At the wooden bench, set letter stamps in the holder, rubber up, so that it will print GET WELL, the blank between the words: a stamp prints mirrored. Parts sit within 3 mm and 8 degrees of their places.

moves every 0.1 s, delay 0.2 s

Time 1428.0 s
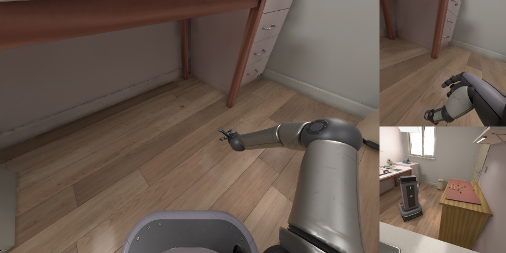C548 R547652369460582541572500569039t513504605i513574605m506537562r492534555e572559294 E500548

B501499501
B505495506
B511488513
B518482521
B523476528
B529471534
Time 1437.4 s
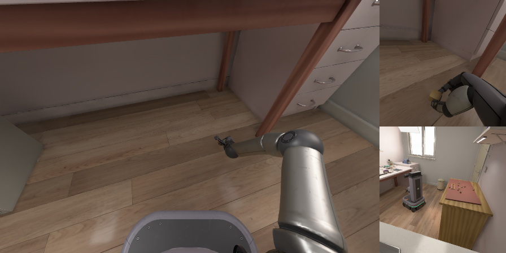C548 R546670370461582542573500568008t513525604i513552605m506538553r492536548e568574299 E500548

B470535460
B475528467
B481521475
B488514484
B495506493
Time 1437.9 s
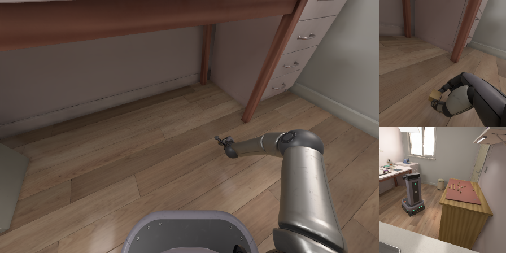C548 R546669371461582542573500568008t513525604i513552605m506538553r492536548e568574299 E500548

B498501495
B497499491
B493500483
B490501475
B487502468
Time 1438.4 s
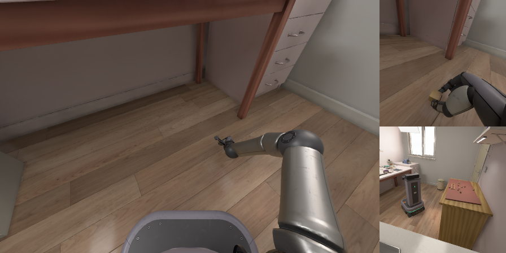C548 R546670370461582542573500568008t513525604i513552605m506538553r492536548e568574299 E500548

B485502462
B483502455
B481503449
B478504443
B476504438
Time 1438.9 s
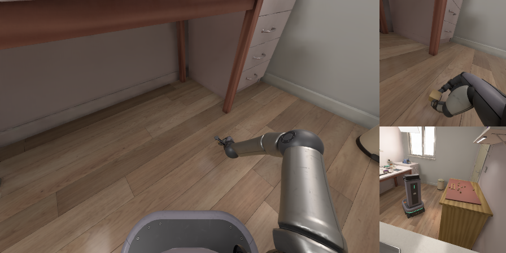C548 R546670370461582542573500568008t513525604i513552605m506538553r492536548e568574299 E500548

B475504433
B474504429
B472504425
B471505423
B470505421
